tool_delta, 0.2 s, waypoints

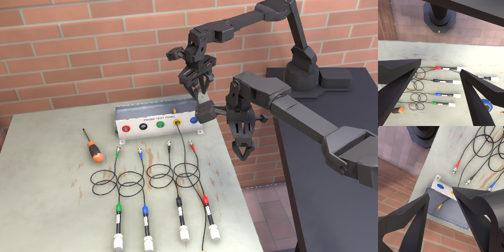R 11 681 990, 0 100 4, -60 3 -80, 40. L 115 655 700, 3 100 1, -5 1 -100, 66. Camera 868, -2 64 77, 100 3 0

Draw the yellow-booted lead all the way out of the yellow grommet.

R482531531500500523500 L500500500
